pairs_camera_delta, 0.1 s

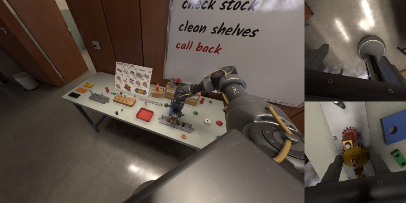R 176 155 837, 0 69 72, 37 -67 64, 56. L -574 136 263, 0 70 72, 88 -34 33, 110. Base. Head -28 46. Camera 753, 0 -70 -72

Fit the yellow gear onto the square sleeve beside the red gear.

R: position x=+0 y=+5 z=+4 rotation rx=+0.1 ry=+0.0 rz=+0.1 grip=-10 | L: position x=+0 y=+0 z=+0
